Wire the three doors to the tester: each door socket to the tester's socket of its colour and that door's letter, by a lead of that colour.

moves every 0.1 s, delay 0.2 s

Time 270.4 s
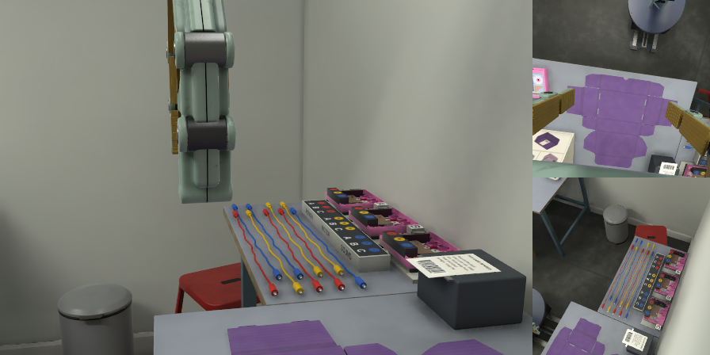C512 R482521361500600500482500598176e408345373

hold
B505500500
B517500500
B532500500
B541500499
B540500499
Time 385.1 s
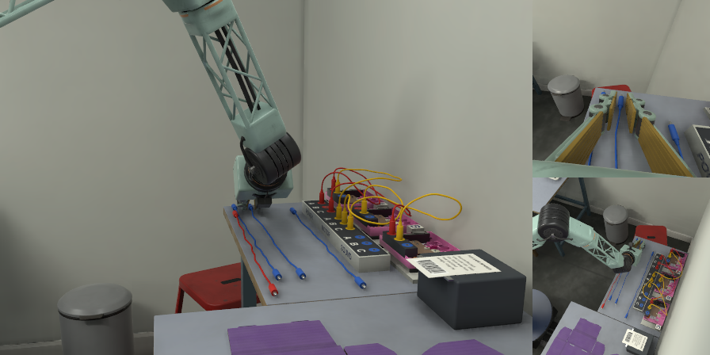C512 R489588589486550586599500516021e449448477

hold
hold
hold
hold
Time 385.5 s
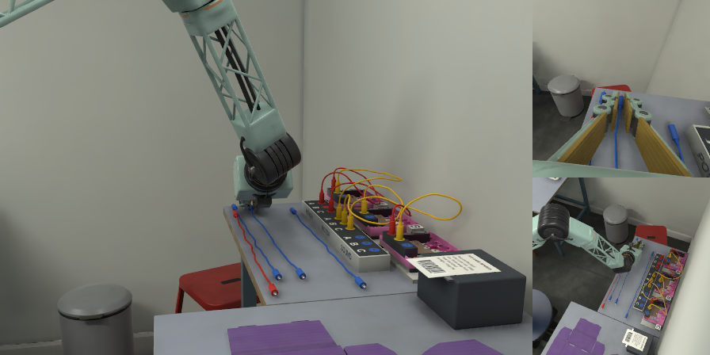C512 R489588589486550586599500516011e449448477

hold
R500496500
R500491499499500500500
R501481497497498499500
R501474496494494499500
R501468495489490498500
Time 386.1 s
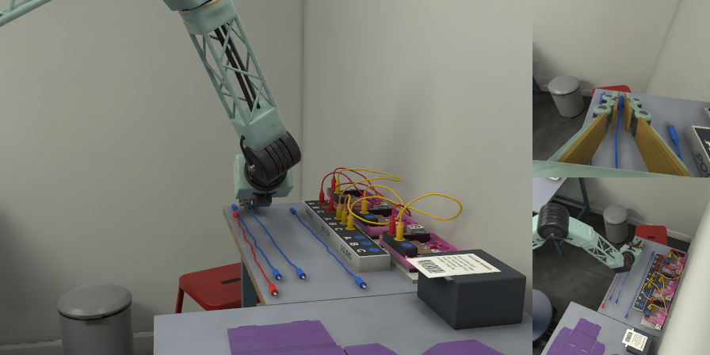C512 R489586589486550586599500516010e449447476

R502467494486487497500
R503467493485485495500
R503469493485485494500
R502471494485485494500
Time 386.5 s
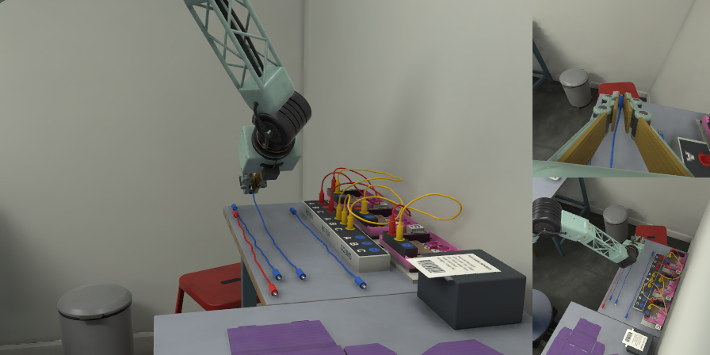C512 R489575587478560577596500527010e444438473

R503471492484484493500
R506471488483481490500
R511474483482479488500
R520480476482479487500
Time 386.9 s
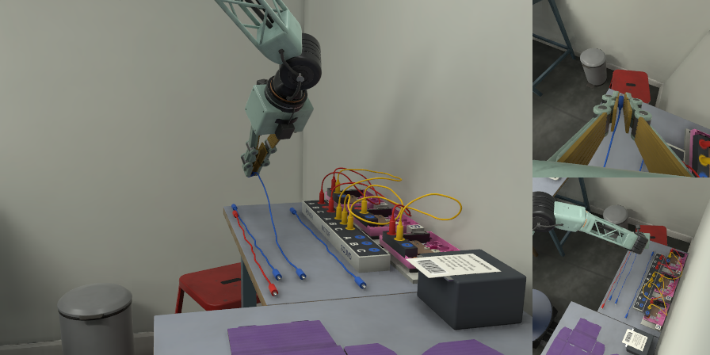C512 R491562584470576557588500547010e440433473

R528488470483478486500
R534495464484478484500
R538500461485478483500
R539502458486478481500
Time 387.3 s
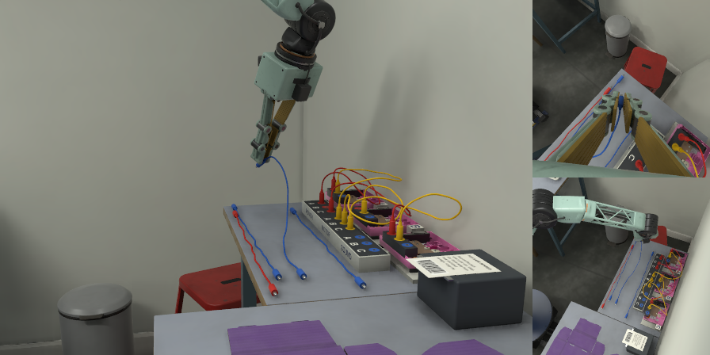C512 R498554574472592529570499571010e438435477

R540502458488477480500
R539501457490477479500
R539502456491478478500
R538502454492478477500
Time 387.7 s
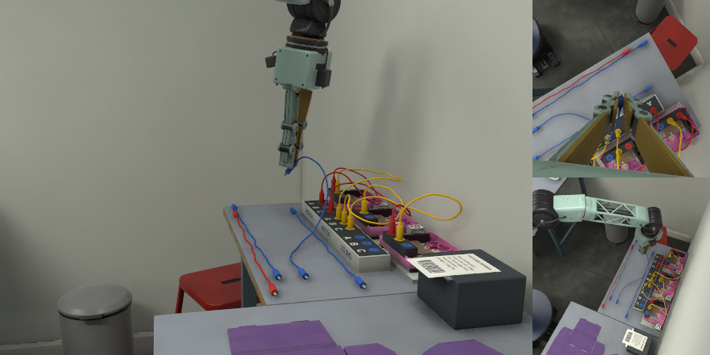C512 R513554558489599507544499590010e438435477

R536502453494479476500
R532504451496479476500
R527506449498480477500
R520512451500482480500
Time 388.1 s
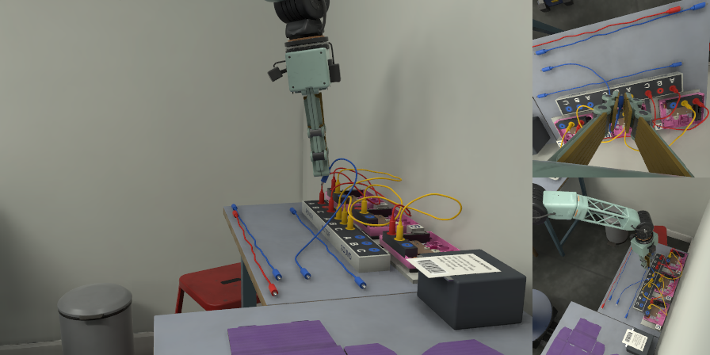C512 R529555539517599499514499599010e433424470

R514519457501485483500
R509525468500490488500
R505527480500494492500
R503524491
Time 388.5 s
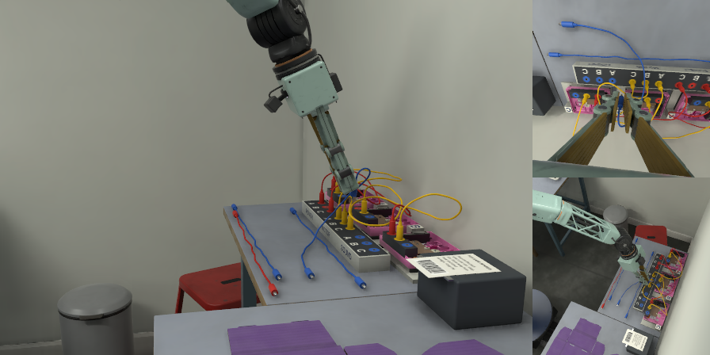C512 R538560519543590506488499599010e428411458

R501517497499499499500
R500509500
hold
hold
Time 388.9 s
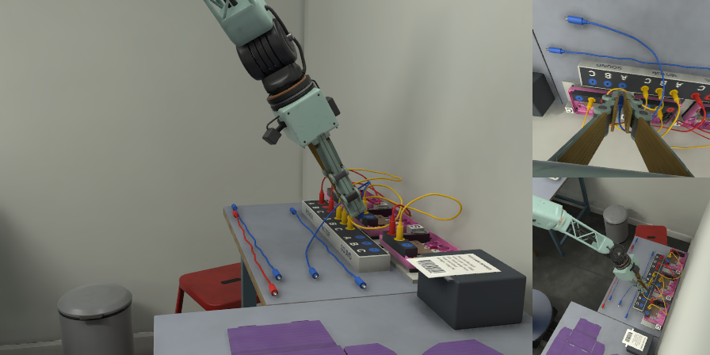C512 R540569514549586509482500598010e430413457

hold
hold
hold
hold
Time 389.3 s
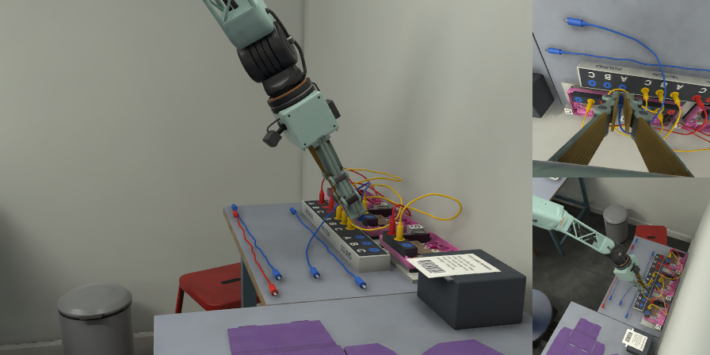C512 R540570514549587509482500598010e431413457

R500504500
R499509500
R499513500
R499514500
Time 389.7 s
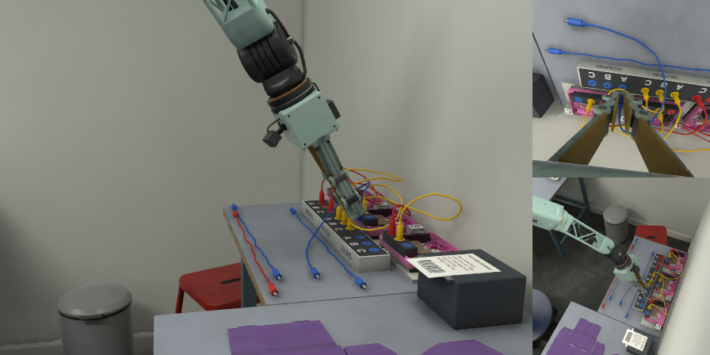C512 R540570514549587509482500598010e431414457

R500513500
R500512500
R500509500
R500510500
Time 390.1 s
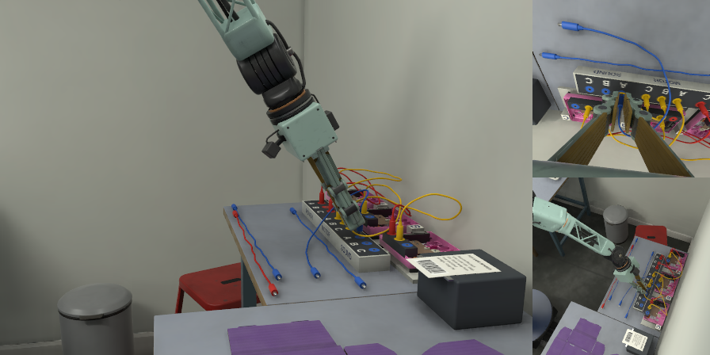C512 R540576514549587509482500598010e433416459

R500510500
R500510500
hold
R500507500500500501500
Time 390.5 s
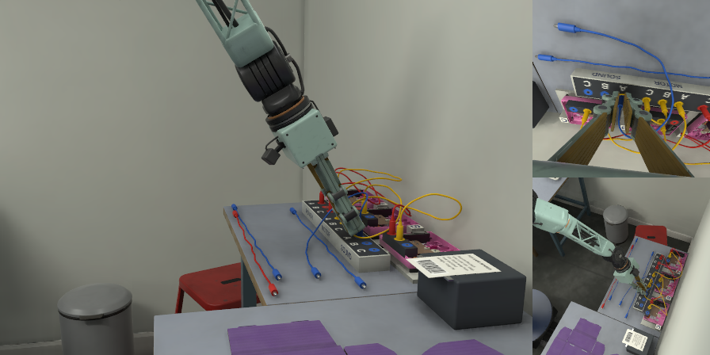C512 R540578514550586509482500598010e434418460

hold
hold
R500502499
R500499499
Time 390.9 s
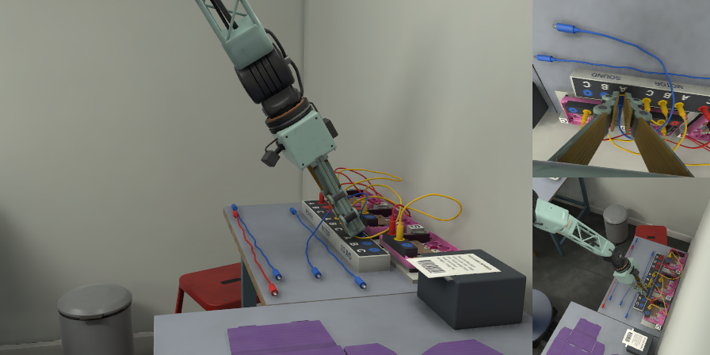C512 R540579514551586509482500598010e434418460

R500498499
hold
hold
R500498500500500500514
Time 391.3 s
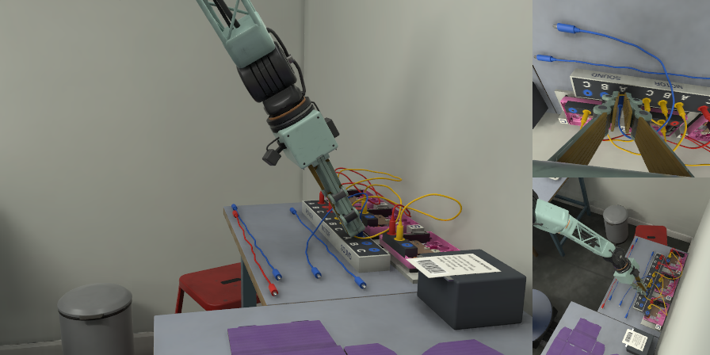C512 R540579514549587509482500598010e434418460

R500498500500500500510
hold
hold
R499500500
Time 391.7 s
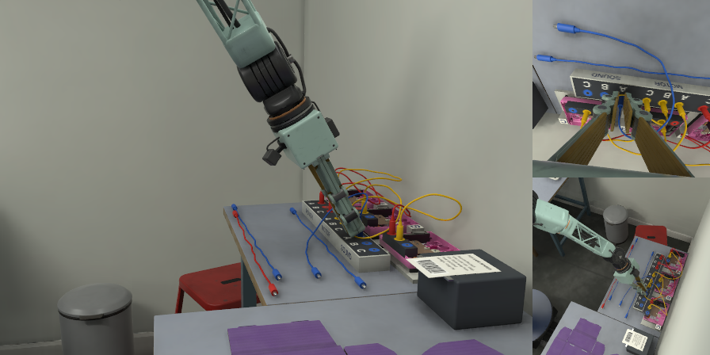C512 R540578514549587509482500598016e434417460

R498497500
R496492499
R491486496500498502500
R487483494499496504500
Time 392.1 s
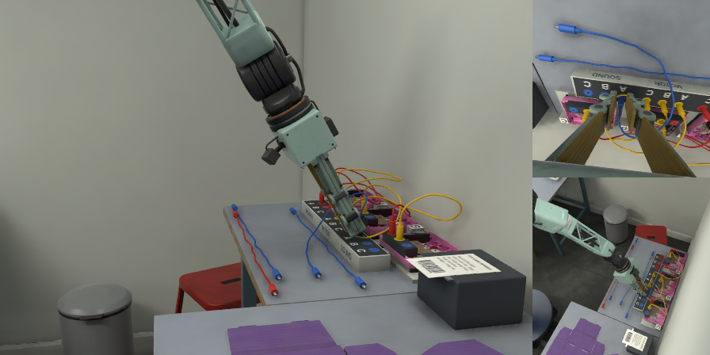C512 R539578514549586509482500598021e434417459

R488485492498494506500
R489490493498493507500
R490494493498492508500
R490493494498492508500
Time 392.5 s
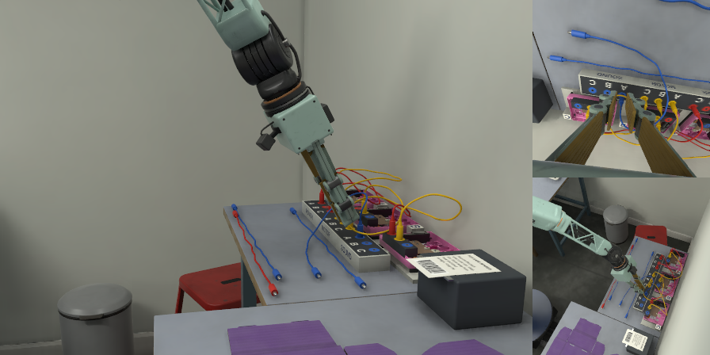C512 R535571512546588510477500597021e430412455

R491493493497491509500
R490494491496489510500
R489495491496486512500
R488496490495485513500
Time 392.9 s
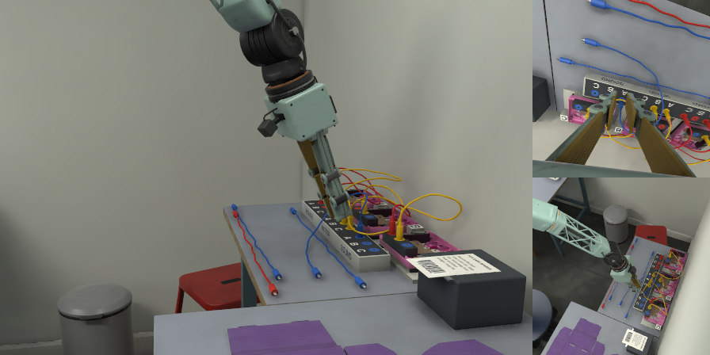C512 R531568509536593512466501594021e430409451

R489496488492482515500
R487496486489478518500
R489497485485476520500
R493500485483476520500
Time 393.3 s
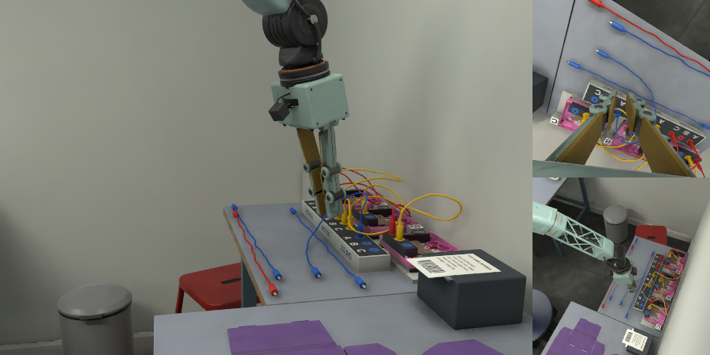C512 R527566505518598510447501585021e433410448

R496504487480476518500
R497505487478475516500
R496506488476475514500
R496507488475476512500
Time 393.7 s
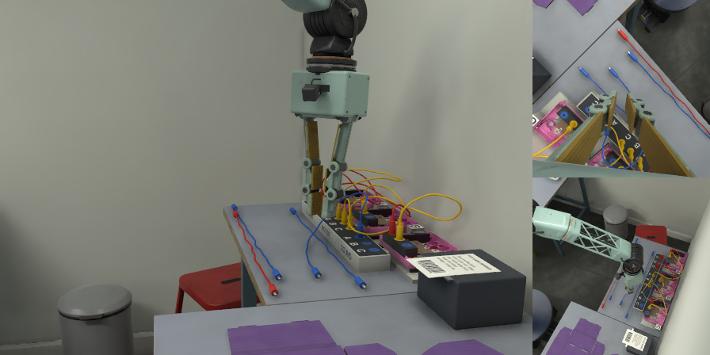C512 R523565498492599490421500562021e443422454

R496507489474476509500
R495507491473475507500
R494510491472475505500
R495515491471476502500
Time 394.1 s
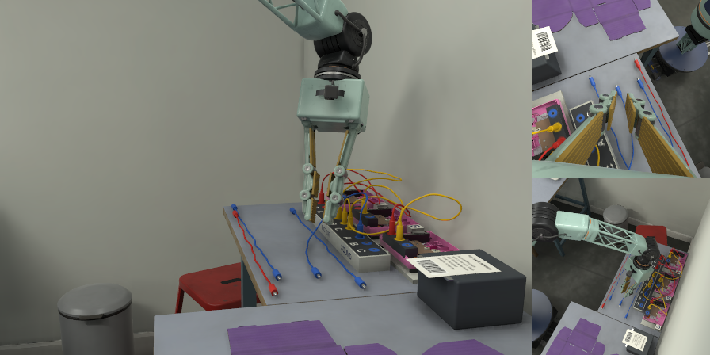C512 R522567494485591461407499536021e448439469

R496519491472478500500
R497522493475480498500
R498520495480484498500
R499515497486489498500
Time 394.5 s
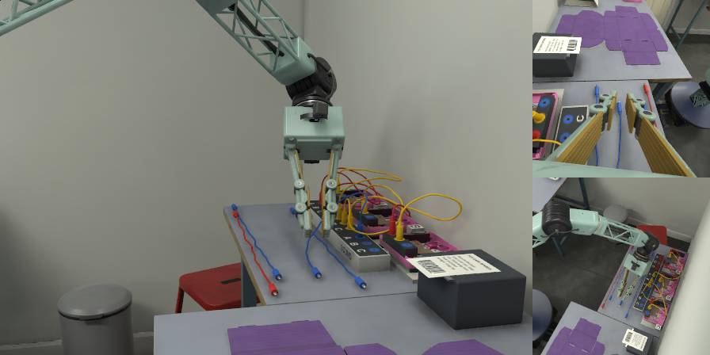C512 R520572490500567426400500499021e445453486

R500509498492494498500
hold
hold
hold
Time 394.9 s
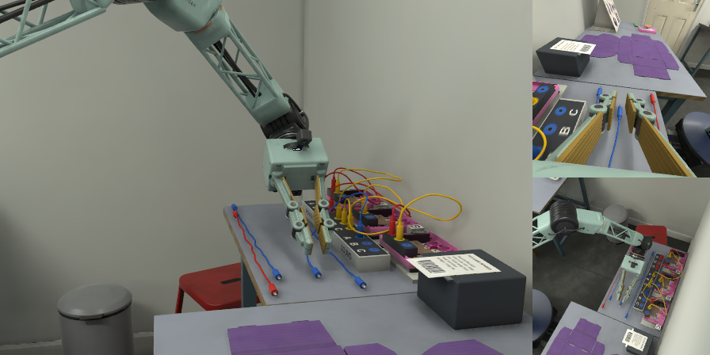C512 R520579488514551415401500483021e442462495

R499506500
R498513500
R498519500500500501500
R499519501
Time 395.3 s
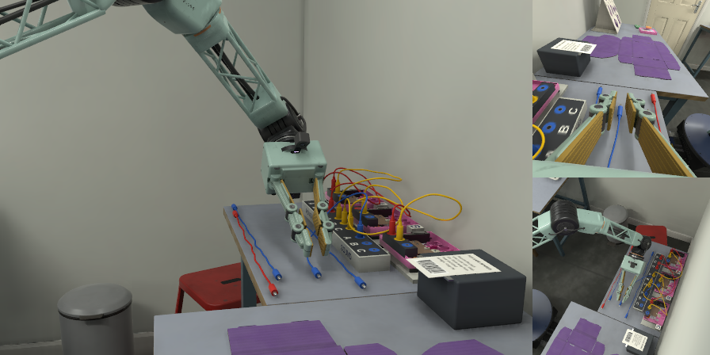C512 R519580488515550415401501483021e442462495

R499515501
R499510500
R500505499
hold
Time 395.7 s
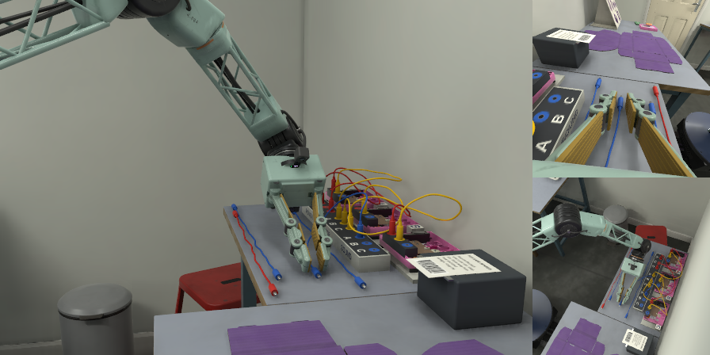C512 R519587488515550414401500483021e444467497

R500501500501500500490
R500501500501500500480
hold
hold
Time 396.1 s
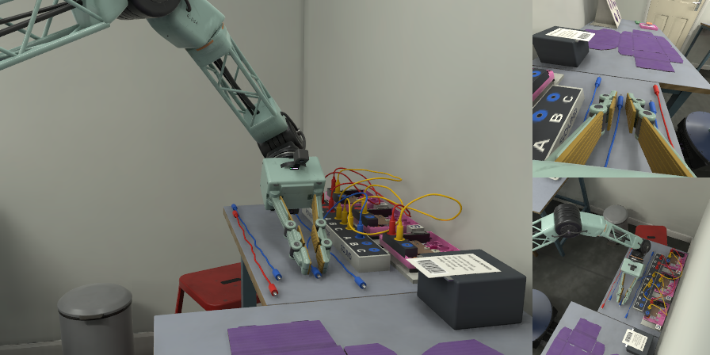C512 R519588488515550415401500483021e444468497

hold
hold
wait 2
R500496501
R500491502
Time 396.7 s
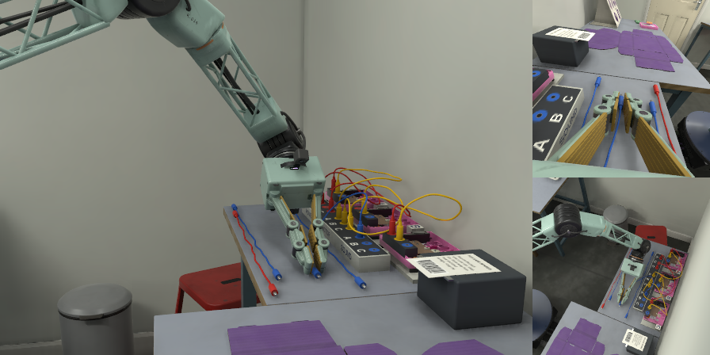C512 R519588488515550415401500483010e444467497

R498481505503502500500
R496472508507504501500
R493461514513507502500
R490456519518510503500
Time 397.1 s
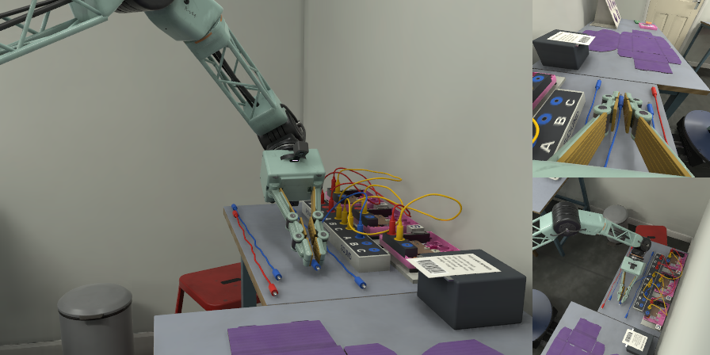C512 R518583490514552416401500484010e443465496

R488452523522513503500
R486451525525515502500
R486451527527516501500
R487453528527516500500
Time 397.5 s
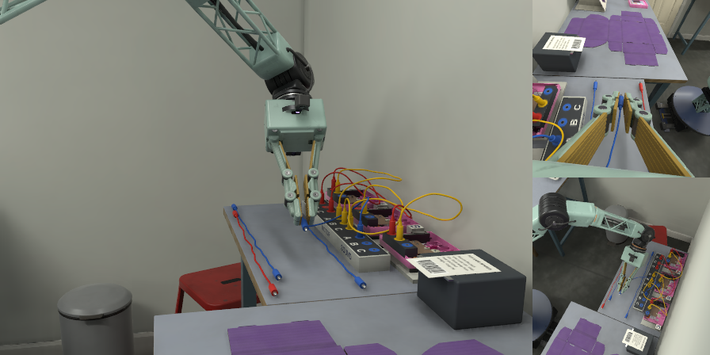C512 R514565498503572430400501497010e439447488

R492460532526517499500
R498468538524518497500
R507478544522520496500
R513485549520521495500
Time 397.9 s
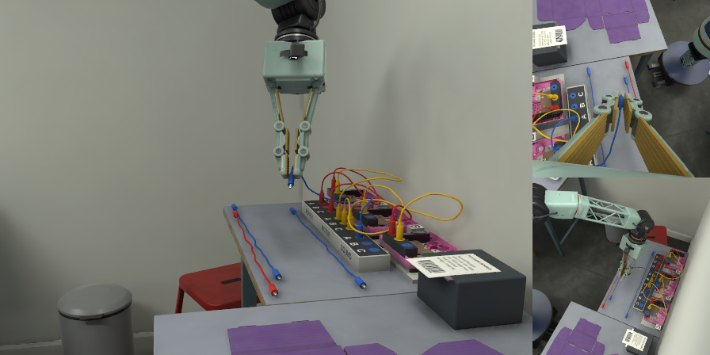C512 R510547510493591460402501520010e433427474

R517491552519522494500
R517493554518523492500
R518493555518523490500
R517493556517522488500
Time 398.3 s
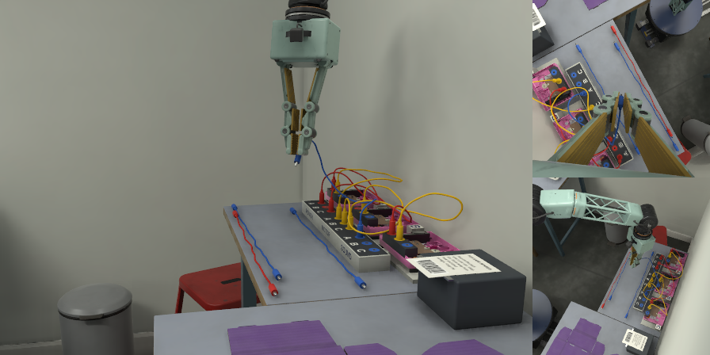C512 R515541530493599485412501548010e434424470

R517493556516522487500
R517493557515522485500
R517495556514522484500
R518501553513522483500
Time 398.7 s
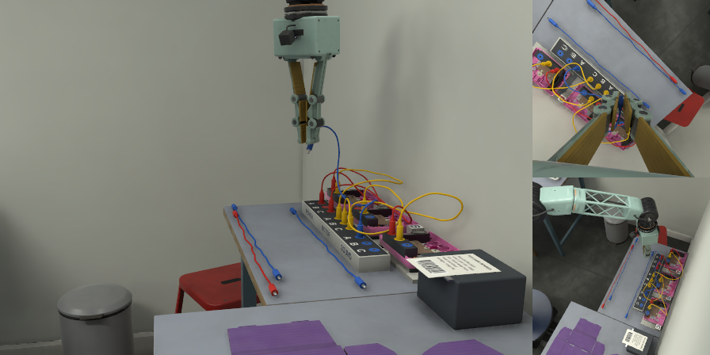C512 R522538552506600505432501573010e432424472

R520512546511521483500
R523523538509521483500
R524537528507520484500
R523546520506517485500
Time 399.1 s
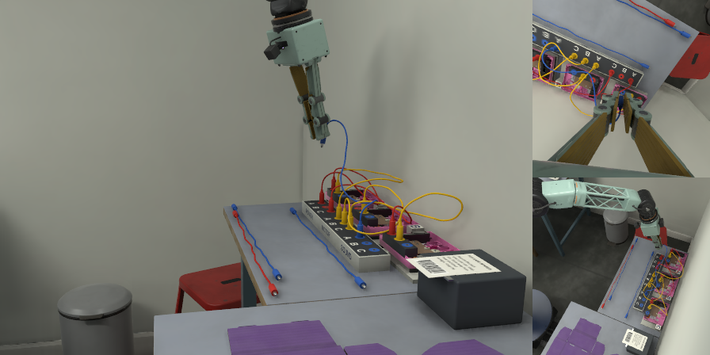C512 R530540572529595513458500591010e427426479

R519548513504513488500
R513542508503509491500
R507532505
R503521502500501497500
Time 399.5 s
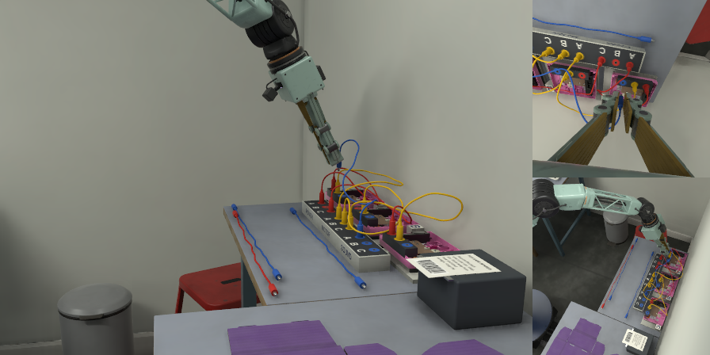C512 R539558579546588510480500598010e427436489

R500511500500500499500
hold
hold
hold
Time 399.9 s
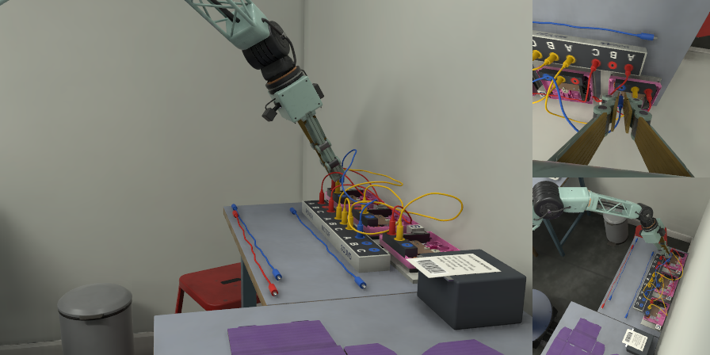C512 R540566580550586509482500598010e428441493

hold
hold
R501504500
R501509499
R501513499500501500500
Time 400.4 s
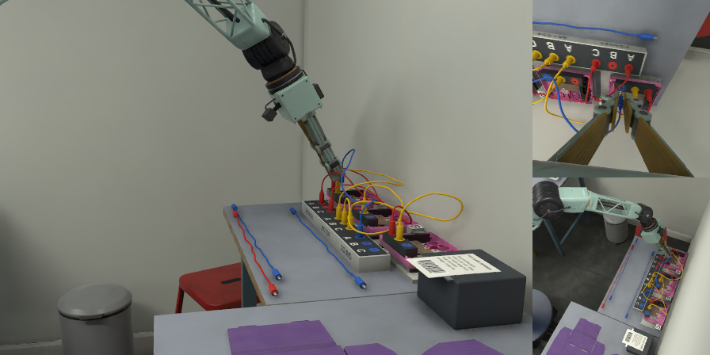C512 R540566580549586509482500598010e428441493

R501514499
R501513500
R500512500
R500509500
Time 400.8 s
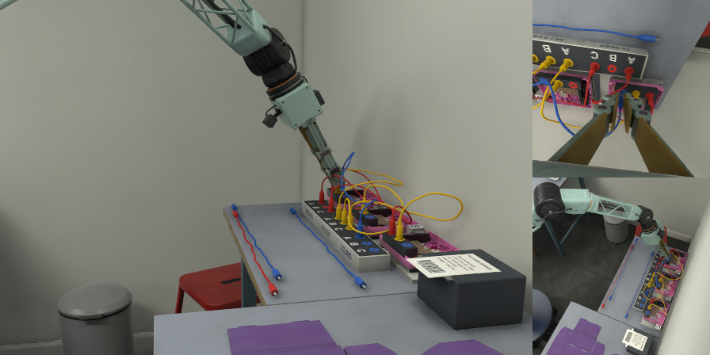C512 R540570580549587509483500598010e429443494

R499510499
R500511499
R500511499
hold
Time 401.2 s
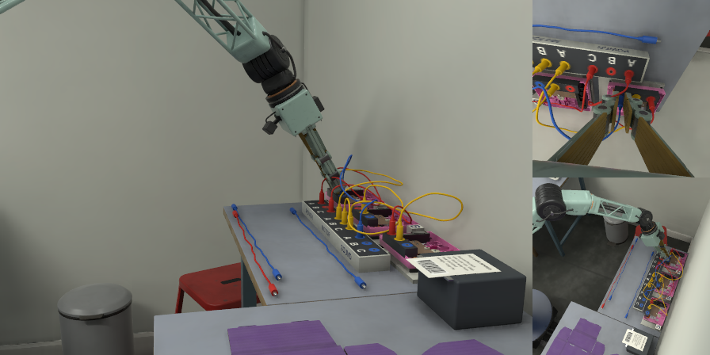C512 R540573580550586509483500598010e430444494

hold
hold
R500503499
R500499499
R500498499
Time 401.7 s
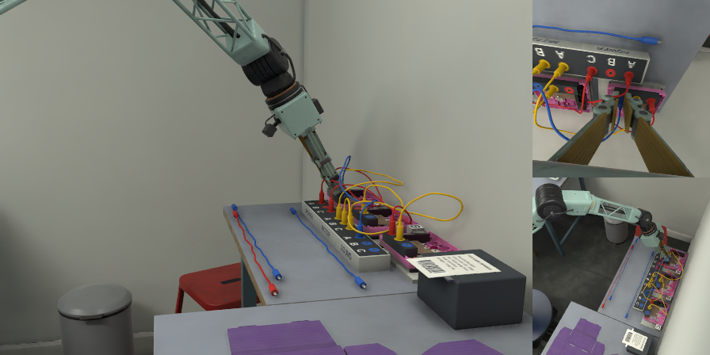C512 R540574580550586509483500598010e430445494

hold
hold
R500498500499500499515
R500498500499500500510
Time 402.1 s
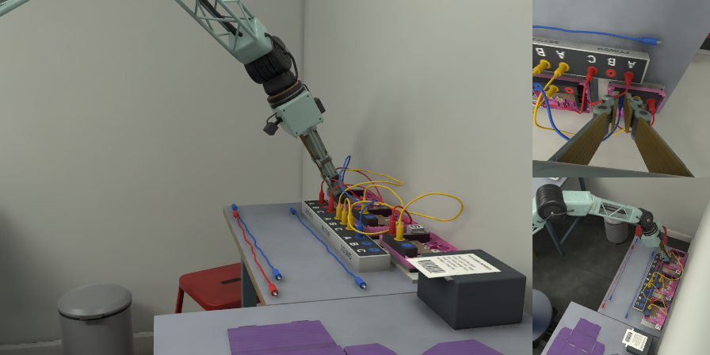C512 R540574580549587509482500598010e430445494

hold
hold
hold
hold
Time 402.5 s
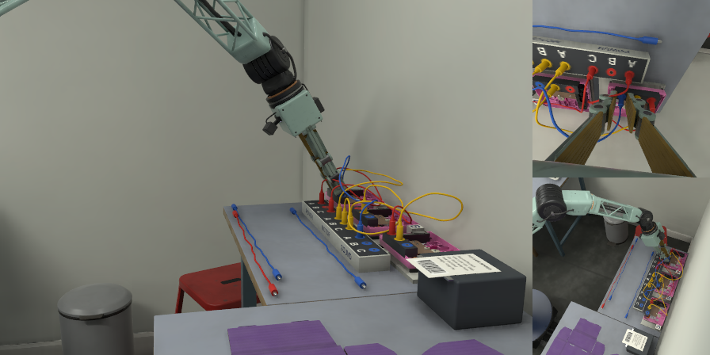C512 R541573580550586508483501598026e430445494

R499499500
R497495499
R493488498500500501500
R488479498
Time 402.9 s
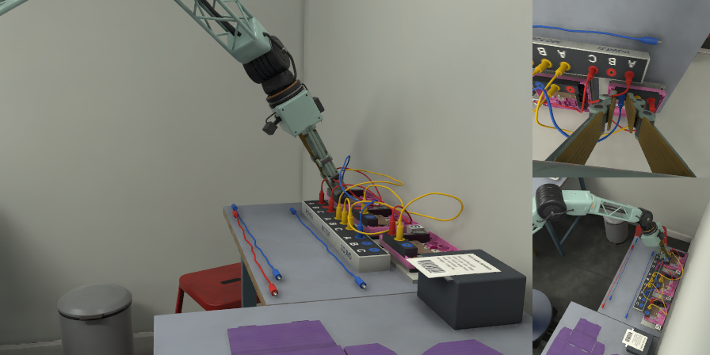C512 R540573580550586508483501598021e430445494

R481472498500501504500
R473466497499502507500
R466468497498506513500
R458473499497510518500
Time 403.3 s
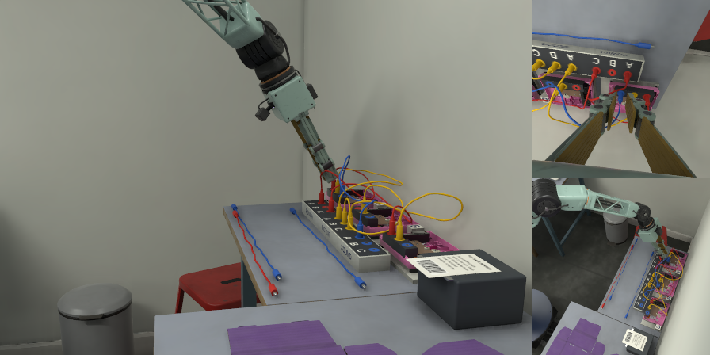C512 R534564579547588509483499599021e426438492

R452481501497514524500
R447488502498517527500
R449495504500519529500
R453500505502520530500
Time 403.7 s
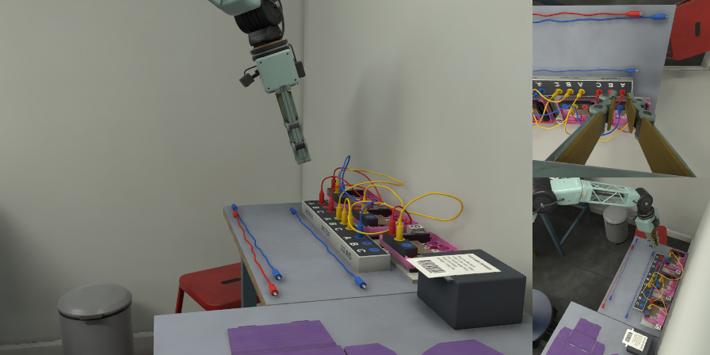C512 R517554578526597501498499600021e423434491

R461505506504521529500
R469509507506522528500
R475514508508524526500
R480516508510525525500
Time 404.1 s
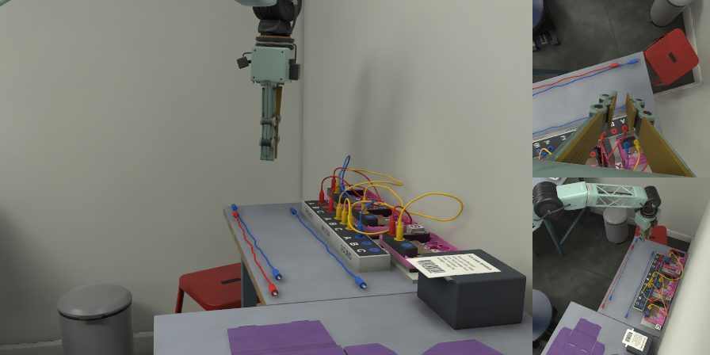C512 R499554581491600504528499596021e429441492

R481517507512525523500
R482518507515525522500
R481518506517525520500
R483517504517524518500
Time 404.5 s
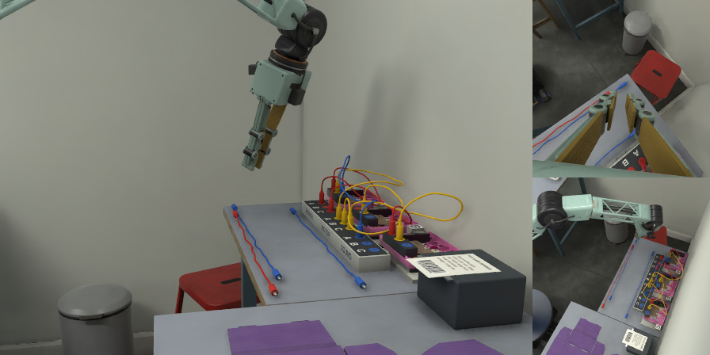C512 R490560584466591524559500581021e438445487

R484517504517523515500
R487517504517522512500
R489519503516520510500
R492520503514519508500
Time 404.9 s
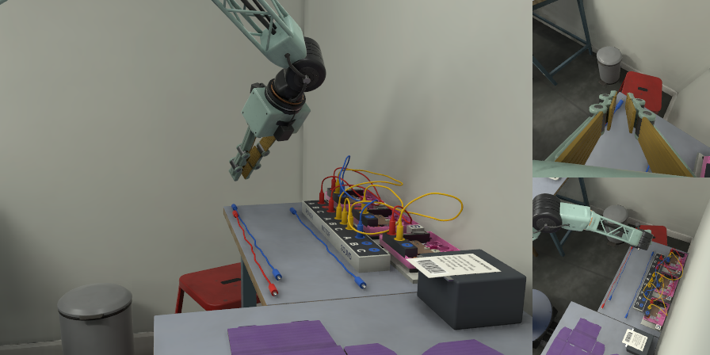C512 R483567587461573556582500558021e441439478

R494521503513518507500
R496519503512515505500
R499517503509511503500
R499511502506507502500
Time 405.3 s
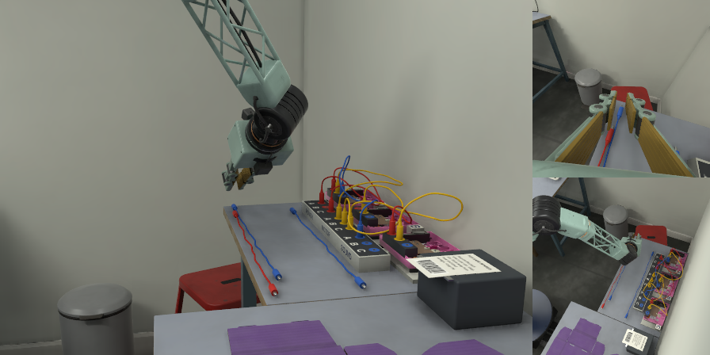C512 R479575588471556577594501534021e443438474

hold
R500502500500501500500
R501499500
hold
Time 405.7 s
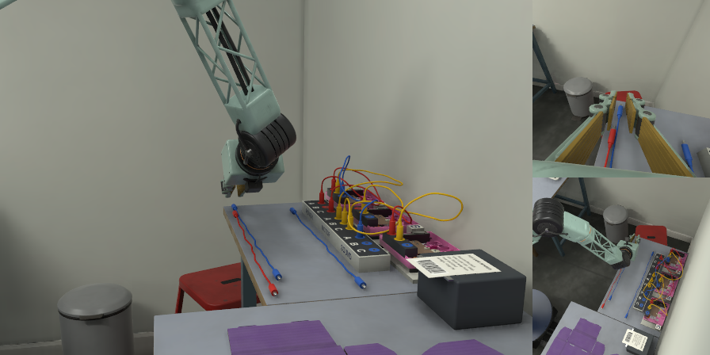C512 R479579589477550584597500526021e445441475

R500503500500501500500
R500509501500502500500
R500515501500503500500
R500518501500503500500
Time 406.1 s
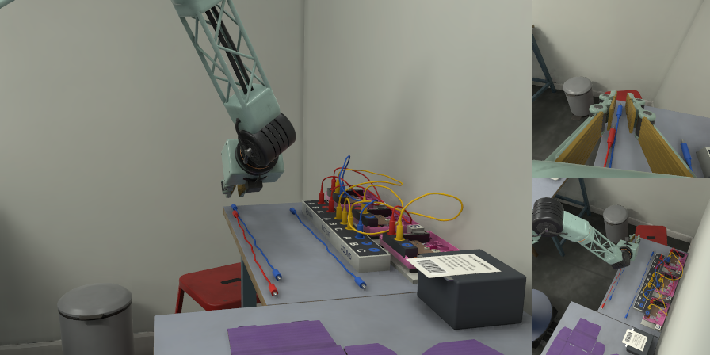C512 R479580589478550584597500525021e445441475

R500517500500503500500
R500513500
R500508500
hold
